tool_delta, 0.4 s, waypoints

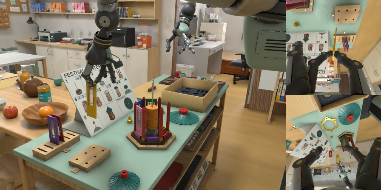R 171 183 1249, -32 87 -38, 75 -1 -66, 59, tips 0 -39 145, 23 102 130, 0 37 146, -23 102 129. L -175 237 801, -28 94 21, -60 0 -80, 0, tips 0 10 144, 23 -85 142, 0 -7 146, -23 -83 143. Base. Camera 1310, 0 33 94, 100 -1 0

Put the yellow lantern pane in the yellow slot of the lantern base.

R500500500500500500500t500500500i500500500m500500500r500500501 L538365438508501514501t500484491i500500500m500526485r500500500 B500500500
